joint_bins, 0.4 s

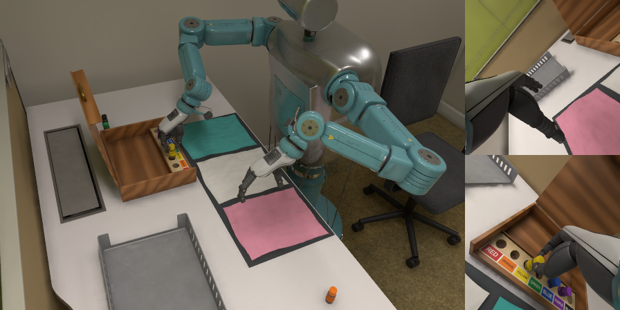R joints 105 21 -104 101 -129 73 -91, 571 -47 85, 0 -1 -100, 100 1 0, 6, tips 15 32 124, 16 60 125, 7 45 63. L joints 29 86 -2 135 70 -77 46, 447 350 201, 0 0 -100, -100 0 0, 96, tips 15 12 123, 21 -106 124, 4 -106 125. Torso joints 199. Base. Camera 865 978 955, -35 -68 -65, -91 42 5

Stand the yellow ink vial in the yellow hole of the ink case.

125 127 127 125 125 126 129 0 128 128 128 128 128 128 128 128 128 128 128 128 128 128 128 128 255 128 128 128 128 128 128 128 128 128 128 128 128 128
